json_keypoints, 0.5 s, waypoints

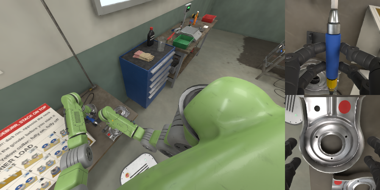R 446 -19 45, 0 0 -100, 92 38 0, 113, tips 19 -65 147, 18 64 147, -18 64 147, -18 -65 146. L 580 109 136, -1 0 -100, -42 91 0, 16, tips 19 16 146, 18 -16 146, -18 -16 146, -18 16 146. Base. Camera 96 -42 850, 49 -35 -80, -57 -82 0
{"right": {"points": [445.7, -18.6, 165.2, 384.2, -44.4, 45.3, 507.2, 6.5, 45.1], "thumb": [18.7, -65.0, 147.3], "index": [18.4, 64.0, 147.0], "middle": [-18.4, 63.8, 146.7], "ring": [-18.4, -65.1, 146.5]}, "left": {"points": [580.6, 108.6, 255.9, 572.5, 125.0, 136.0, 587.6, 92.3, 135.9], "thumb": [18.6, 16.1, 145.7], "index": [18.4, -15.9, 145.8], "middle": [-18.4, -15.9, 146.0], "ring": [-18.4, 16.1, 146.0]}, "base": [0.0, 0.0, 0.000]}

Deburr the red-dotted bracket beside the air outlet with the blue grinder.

{"right": {"points": [506.5, -66.0, 176.2, 472.5, -130.8, 56.3, 540.1, -1.3, 56.1], "thumb": [18.8, -73.7, 146.3], "index": [18.4, 73.0, 147.0], "middle": [-18.4, 72.8, 146.8], "ring": [-18.4, -73.5, 146.5]}, "left": {"points": [580.6, 108.6, 256.4, 575.5, 118.2, 136.4, 584.5, 98.9, 136.4], "thumb": [18.5, -13.1, 129.3], "index": [18.9, 25.5, 120.2], "middle": [-17.9, 27.5, 116.6], "ring": [-17.4, -26.0, 119.0]}, "base": [0.0, 0.1, 0.000]}
